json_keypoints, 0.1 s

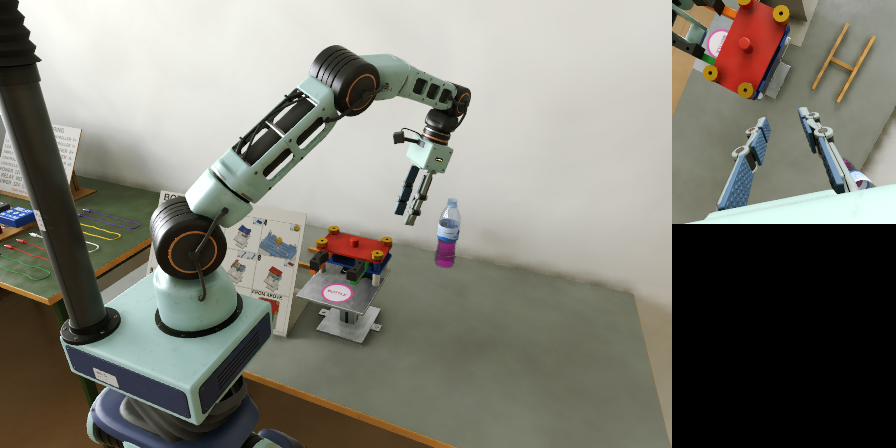R 519 -233 263, -20 24 -95, 76 65 0, 47. Base. Camera -457 -473 743, 81 35 -46, 40 -92 0
{"arm": {"points": [543.1, -261.6, 377.6, 494.1, -255.0, 263.3, 544.7, -211.8, 263.5]}, "base": [0.0, 0.0, 0.000]}

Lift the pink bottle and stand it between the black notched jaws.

{"arm": {"points": [543.1, -262.0, 377.5, 494.1, -255.2, 263.2, 544.7, -212.1, 263.4]}, "base": [0.0, -32.4, 0.000]}
